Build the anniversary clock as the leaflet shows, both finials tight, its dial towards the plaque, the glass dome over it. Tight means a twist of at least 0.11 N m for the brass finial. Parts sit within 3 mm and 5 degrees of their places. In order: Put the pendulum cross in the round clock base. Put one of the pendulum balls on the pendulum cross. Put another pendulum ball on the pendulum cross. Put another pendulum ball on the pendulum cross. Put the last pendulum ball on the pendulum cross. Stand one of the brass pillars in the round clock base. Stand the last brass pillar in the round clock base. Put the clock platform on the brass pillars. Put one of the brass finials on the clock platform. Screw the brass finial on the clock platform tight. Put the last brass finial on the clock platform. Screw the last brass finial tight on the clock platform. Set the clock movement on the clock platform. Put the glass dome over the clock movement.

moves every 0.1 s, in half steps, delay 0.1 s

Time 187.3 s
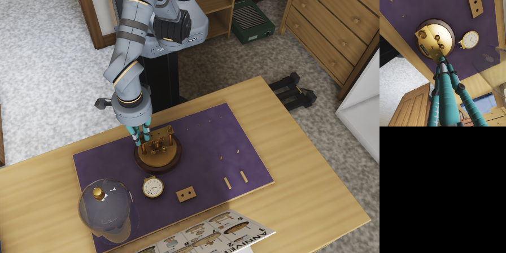C557 R462709374501600501559500419017e475610425

hold
hold
R500500500500504500500
R500500500500516500500
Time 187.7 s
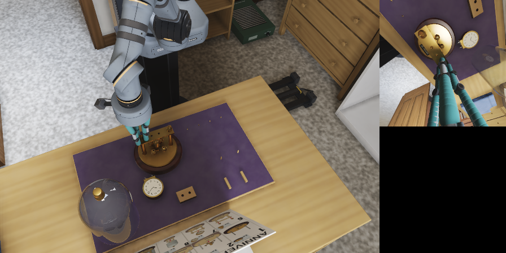C557 R462709374501600501558500418016e475610425

R500500500500534500500
R501500502498564501500
R501500502498592501500
R501500502500602500500
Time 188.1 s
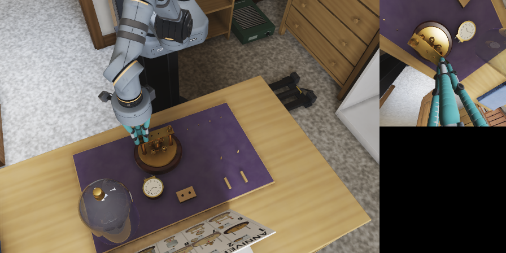C557 R462709374500600499515499401016e476611426

R500500500503604501500
R500500500503604501500
R501500502500604500500
R501500502500604500500
